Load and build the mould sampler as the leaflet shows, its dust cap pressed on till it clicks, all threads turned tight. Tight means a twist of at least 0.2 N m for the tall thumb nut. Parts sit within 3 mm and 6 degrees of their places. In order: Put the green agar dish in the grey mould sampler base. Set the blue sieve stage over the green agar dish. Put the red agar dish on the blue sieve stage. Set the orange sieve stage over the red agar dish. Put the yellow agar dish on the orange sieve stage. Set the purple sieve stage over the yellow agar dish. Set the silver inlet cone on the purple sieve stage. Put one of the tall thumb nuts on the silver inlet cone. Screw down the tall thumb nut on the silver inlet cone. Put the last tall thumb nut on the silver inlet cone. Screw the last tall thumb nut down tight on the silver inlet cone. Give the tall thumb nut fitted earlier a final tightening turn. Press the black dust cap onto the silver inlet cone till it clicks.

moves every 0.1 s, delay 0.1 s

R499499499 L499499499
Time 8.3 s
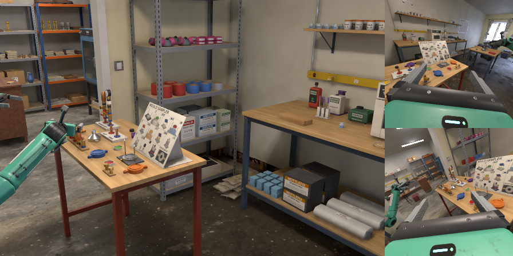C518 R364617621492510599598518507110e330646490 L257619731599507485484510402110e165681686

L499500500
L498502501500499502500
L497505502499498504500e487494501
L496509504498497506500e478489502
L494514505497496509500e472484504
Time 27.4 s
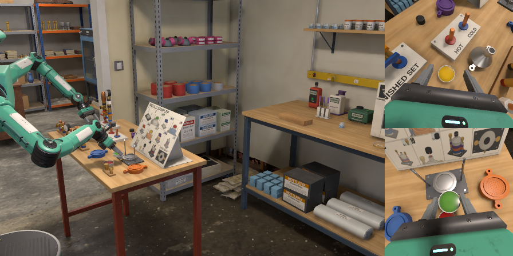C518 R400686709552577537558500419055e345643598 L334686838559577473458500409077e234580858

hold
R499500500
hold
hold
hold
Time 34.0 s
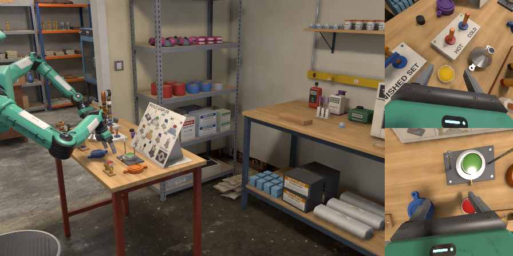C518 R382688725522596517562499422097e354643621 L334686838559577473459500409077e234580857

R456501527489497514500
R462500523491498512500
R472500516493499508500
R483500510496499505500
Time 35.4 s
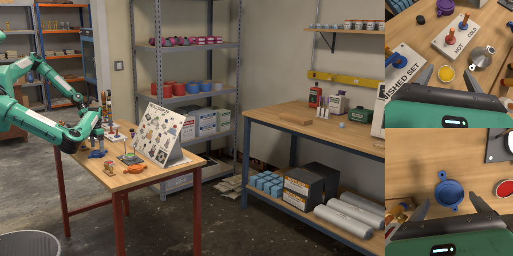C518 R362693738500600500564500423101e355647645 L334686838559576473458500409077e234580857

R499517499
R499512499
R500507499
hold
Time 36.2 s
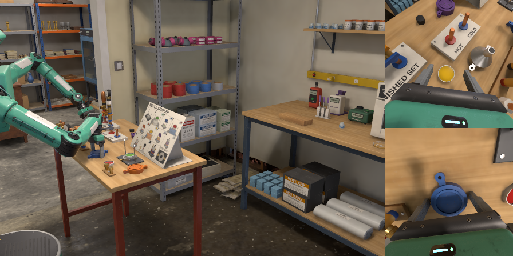C518 R362701738500600500564500423095e353650645 L334686838559577473458500409077e234580857

hold
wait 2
R500495498500500500490
R501490498500499500500
R504483497500495499500
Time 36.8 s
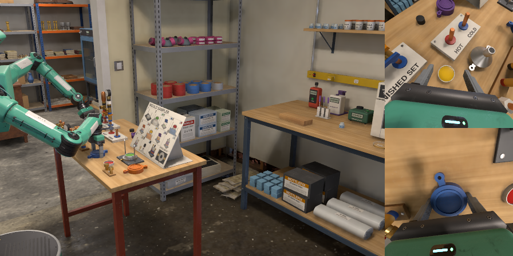C518 R362700738500600500564500423083e354649645 L334686838559577473458500409077e234580857

R508478495500491500500
R512475492500487500500
R515474491500484500500
R517474490501482500500
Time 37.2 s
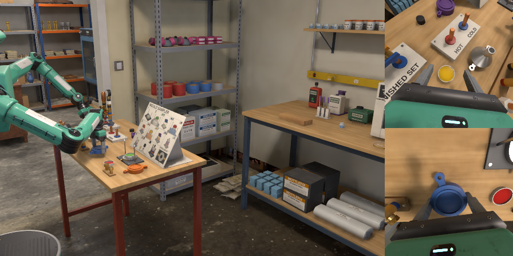C518 R366691736500600500575500434083e357643643 L334686838559576473458500409077e234580857

R517474490501481500500
R517474490500481500500
R517474491500481500500
R518474490500481500500
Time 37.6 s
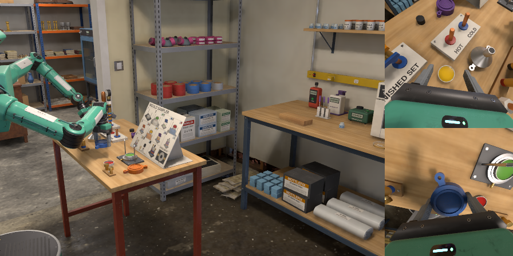C518 R373682733500600500589500454083e360637640 L334686838559577473458500409077e234580857

R518475490500482500500
R519477490500482500500
R521479489500481500500
R523483487500481500500
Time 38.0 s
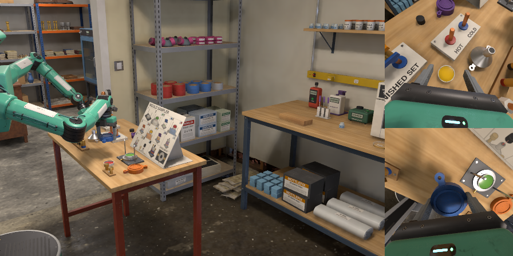C518 R381672729500600500598500480083e363629638 L334686838559577473458500409077e234580857

R525486486500481500500
R526488485500481500500
R526489485500481500500
R524492487501481500500
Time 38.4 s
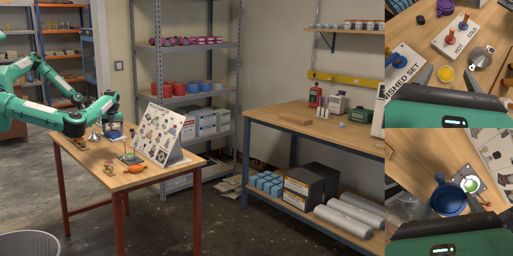C518 R393666723500600500599500512083e365622634 L334686838559577473458500409077e234580857

R520497489501481500500
R514505491500483499500
R508511494500485499500
R503512497500489500500
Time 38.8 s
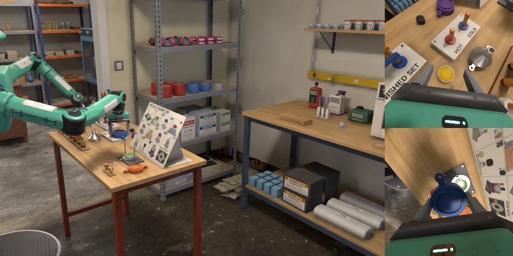C518 R400665720500600500594500535083e365620633 L334686838559577473458500409077e234580857

R501509499500493500500
R499504499500496500500
hold
hold
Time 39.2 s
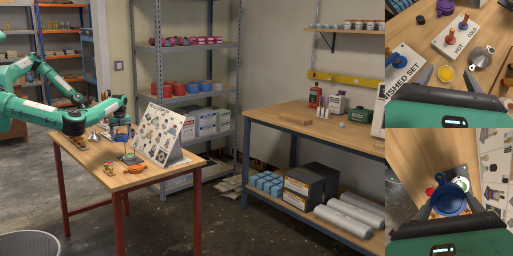C518 R401670719500600500589500546083e365621633 L334686838559577473458500409077e234580857

hold
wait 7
R503499499
R507500500
R513501501
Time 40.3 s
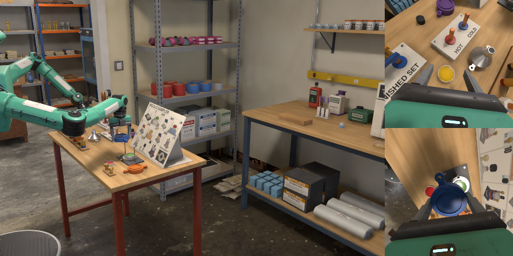C518 R402670719500600500589500546083e365621633 L334686838559577473458500409077e234580857

R517502502500501499500
R519503502
R517504502
R512506501
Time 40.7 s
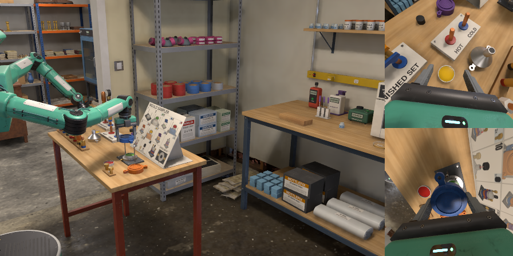C518 R409672720501600500589500546083e366621637 L334686839559577473458500409077e234580857

R506507500
R502508499
R500508498
R500507500
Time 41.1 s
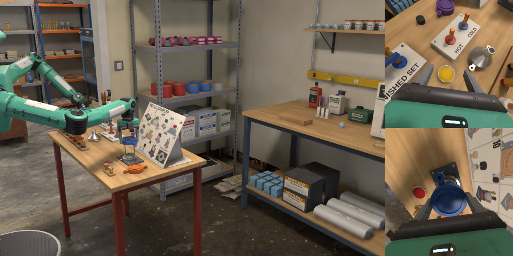C518 R412675721501600500589499546083e366622639 L334686838559577473458500409077e234580857

R501505500
R498503500
R496502499
R497502496
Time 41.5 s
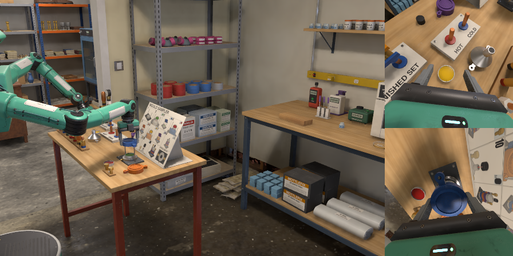C518 R412677721501600500589499545083e365623639 L334686838559576473458500409077e234580857

R500502494
R501500497
R500500500
R500501500
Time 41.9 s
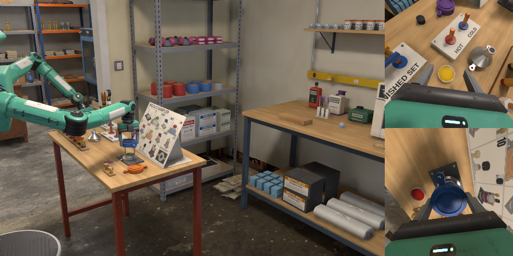C518 R412678721501600500589499546083e365623639 L333686839559576473459500409077e234580857

R499502499
hold
hold
hold
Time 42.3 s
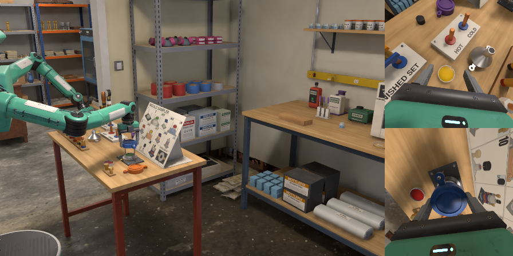C518 R412680721501600500589499546083e365624639 L334686838559577473458500409077e234580857

R499503498
R499508498
R499516499
R500522499
R499526499
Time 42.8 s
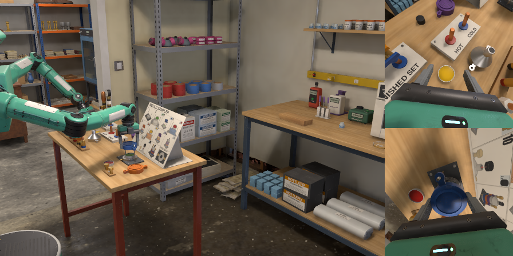C518 R412683721501600500589499546083e365625640 L334686838559577473458500409077e234580857

R499525499
R499520499
R499514498
R499507498
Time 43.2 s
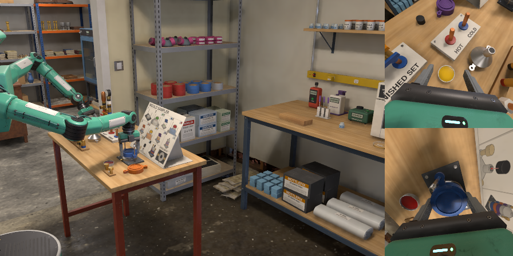C518 R412694721501600499589500546083e363630641 L334686838559577473458500409077e234580857

R500503499
hold
R499501499501500500500
hold
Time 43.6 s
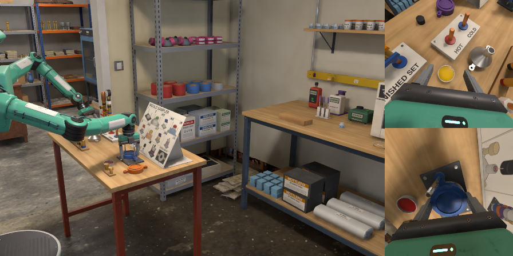C518 R412696721501600499589499546083e363630642 L333686838559576473458500409077e234580857

hold
R499499499500500500500
hold
hold
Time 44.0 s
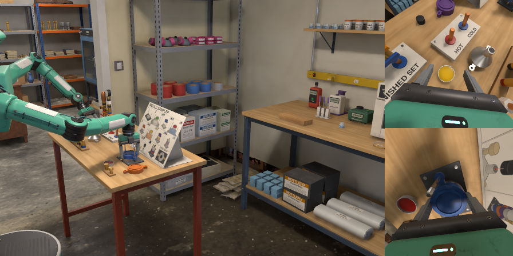C518 R412696721501600499589499546083e363630641 L334686838559577473458500409077e234580857

hold
R500499498501500500511
hold
R499499499500500500500
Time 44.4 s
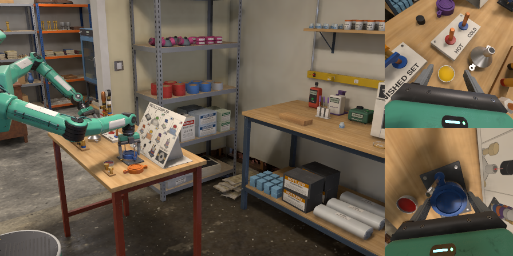C518 R412696721501600500589499546094e363630641 L334686838559577473458500409077e234580857

R499499499
hold
hold
R499495499
R500490498501501500500
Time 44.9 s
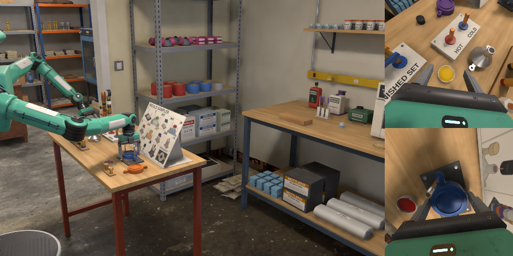C518 R412696721501600499589499546094e363630641 L334686839559576473458500409077e234580857

R501479496503503501500
R502468493504505502497
R503460491507508503500
R502458487508511503500
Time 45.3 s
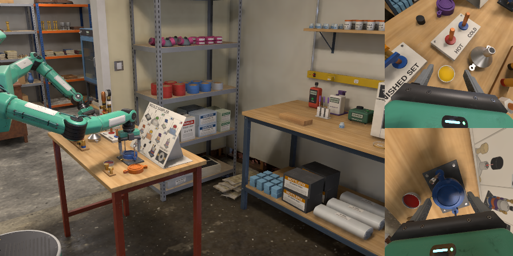C518 R413688720500600503591499542091e364627638 L334686838559577473458500409077e234580857

R495460484510512504500
R485466483511513504494
R473477480511514503500
R464487479512514503497
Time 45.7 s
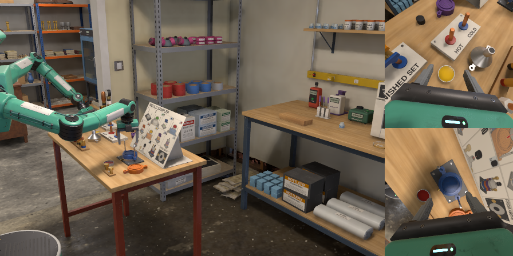C518 R411672714497598517597499526085e363624625 L334686838559576473458500409077e234580857

R460501479512514503500
R461512481512514502497
R465524483511514501500
R470530485511513501500
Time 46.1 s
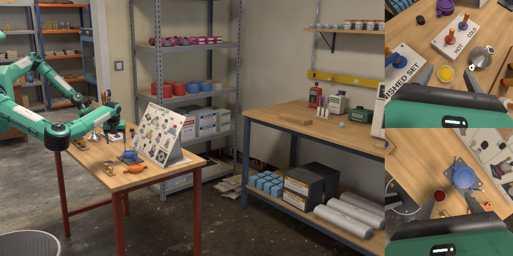C518 R395671706500594534600499505079e355629603 L333686838559576473458500409077e234580857

R478531489510511500500
R485528493509510500500
R493521497506507500500
R497514499503504500500
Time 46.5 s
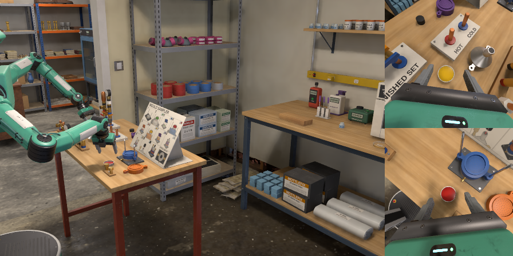C518 R386684701507588547599499487079e344635590 L334686838559577473458500409077e234580857

R500506500
R500501500501500500500
hold
hold
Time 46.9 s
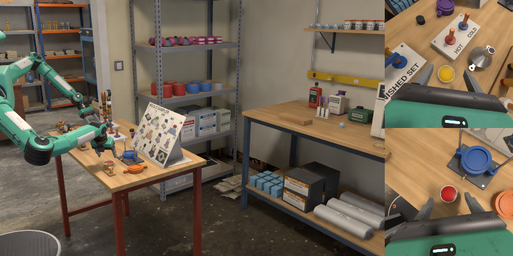C518 R386688701508587549599500484079e342636589 L334686838559577473458500409077e234580857

R499499499
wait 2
R499502502500500500497
R499507506500500500493
R499513510
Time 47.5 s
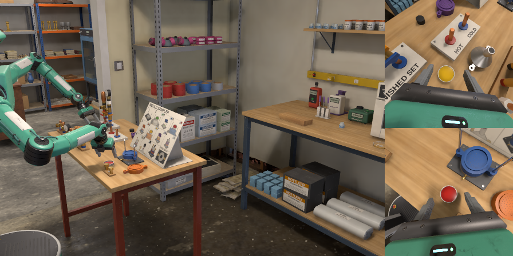C518 R386688701508586550599500484077e342637589 L334686838559577473458500409077e234580857

R500518511
R500520509
R499518506
R499512503
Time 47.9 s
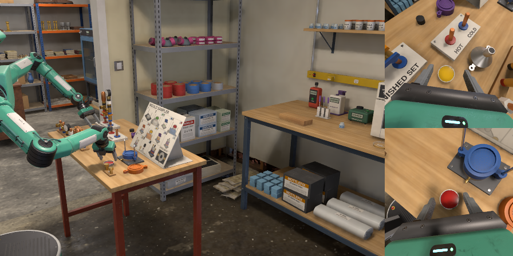C518 R386695706508586550599500484072e343641593 L334686838559577473459500409077e234580857

R500506500
hold
R499500499
R499499499500501500481
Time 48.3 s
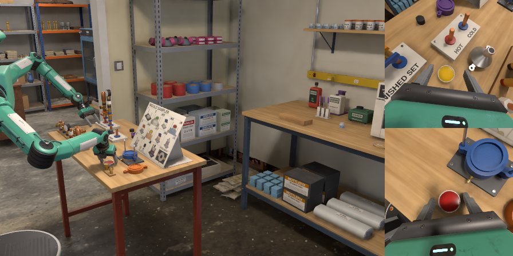C518 R386699707508586550599500484072e343642594 L334686838559577473458500409077e234580857

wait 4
R499500499500500500497
hold
R499499499500500500497
R499499499500499500497
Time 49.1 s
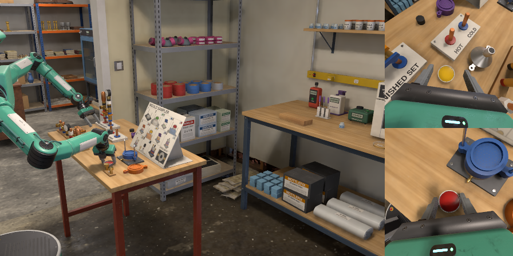C518 R386699707508586549599500483055e343643594 L334686838559577473458500409077e234580857

hold
hold
R500495500
R500489500500501500500
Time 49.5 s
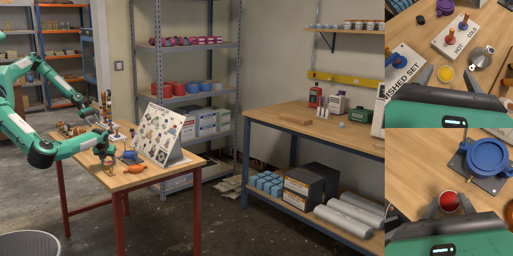C518 R386699706508587549599500484055e343642594 L334686838559577473458500409077e234580857

R500480499500502500500
R501474499500503499500
R506472502500507499500
R511475504500511500500
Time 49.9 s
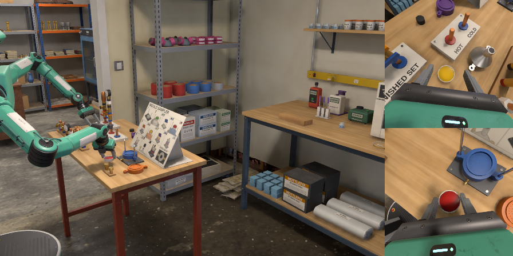C518 R386690707510587549598499480055e344640594 L334686838559577473458500409077e234580857

R517481509500515500500
R522489512500517500500
R525494515500517500500
R526495515500517500500
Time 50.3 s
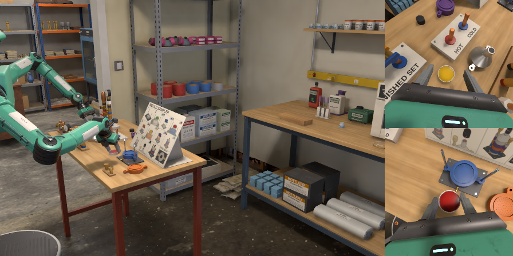C518 R394684711520587546591500459055e347640598 L334686838559577473459500409077e234580857

R526495515500517500500
R526495515500517499500
R525496515500517499500
R524499514500516500500
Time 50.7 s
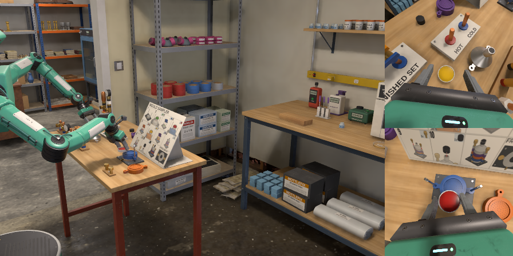C518 R406682718531587539578500438055e351642609 L334686838559577473458500409077e234580857

R519503510500513500500
R513507507500509499500
R506508502500505499500
R501507500
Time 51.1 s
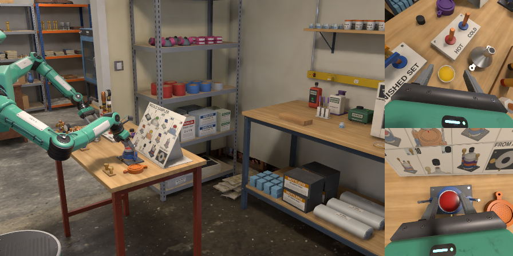C518 R413685722537587533566500425055e353644619 L334686838559577473458500409077e234580857

hold
hold
R499499499
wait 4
R500500499
R500502499
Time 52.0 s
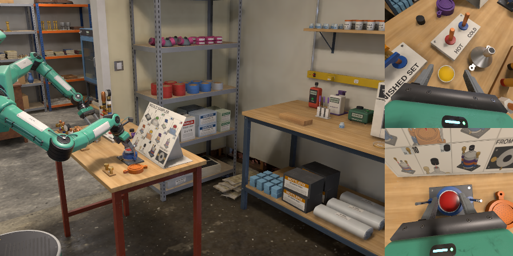C518 R413686722538586533566500425055e353644619 L334686838559577473458500409077e234580857

R499504499
R499504499
R499504499
hold
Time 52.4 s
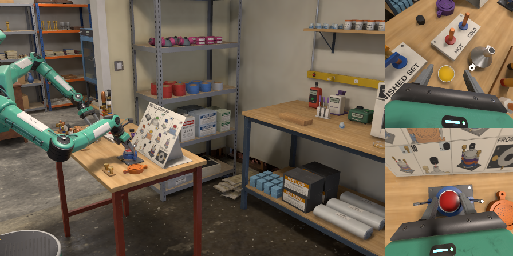C518 R413687722538586533566500425055e353645619 L334686838559577473458500409077e234580857

R499501499
hold
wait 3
R499500499500500500509
hold
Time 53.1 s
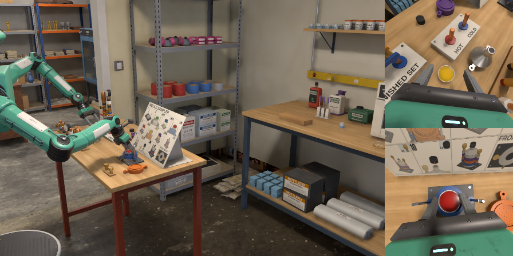C518 R413688722538586533566500425055e353645619 L334686838559577473458500409077e234580857

hold
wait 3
R499497498
R497494497
R491490493500498500500
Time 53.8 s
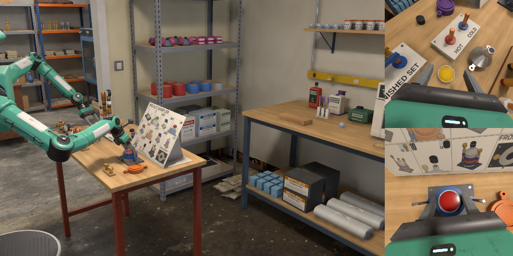C518 R413688722537587533566500425064e353645619 L334686838559577473458500409077e234580857

R485488489500496500504
R481488483501493499500
R480488478501490499508
R488492472501488500500
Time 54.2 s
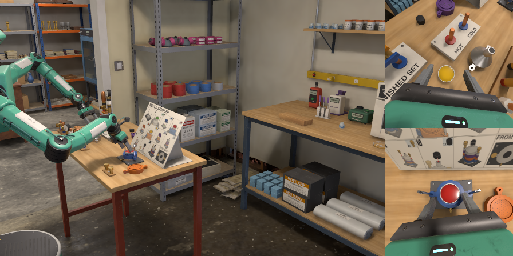C518 R408684718536586536570500429068e351644612 L334686838559576473458500409077e234580857

R500497468501487500511
R514503464502487500500 L500499499
R523507461502486500510
R527508461502486499500
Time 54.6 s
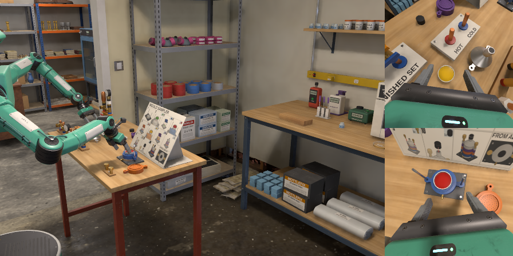C518 R407683705530585543582500443087e348639599 L334686838559576473458500409077e234580857

R528508461501486499508
R526507463501487499500
R523505468501489499503
R516504476501492499500
